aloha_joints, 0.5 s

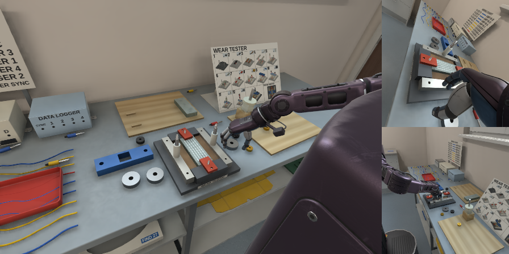R joints 79 70 -108 109 91 -29 -23, 435 -225 74, 1 0 -100, 59 81 0, 49, tips 13 8 105, 20 70 106, 5 70 105, -8 34 56, -18 33 50. Torso joints 713. Base. Camera 82 148 514, 69 -39 -61, -44 -90 7
[1.373, 1.228, -1.876, 1.895, 1.592, -0.507, -0.402, 0.61, 0.013, 0.008, 0.105, 0.020, 0.070, 0.106, 0.005, 0.070, 0.105, -0.008, 0.034, 0.056, -0.018, 0.033, 0.050, 0.713, 0.000, 0.000, 0.000]

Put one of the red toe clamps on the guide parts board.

[1.403, 1.034, -1.870, 1.918, 1.742, -0.621, -0.673, 0.61, 0.013, 0.009, 0.105, 0.020, 0.070, 0.106, 0.005, 0.071, 0.105, -0.008, 0.033, 0.055, -0.018, 0.033, 0.049, 0.712, 0.000, 0.000, 0.000]
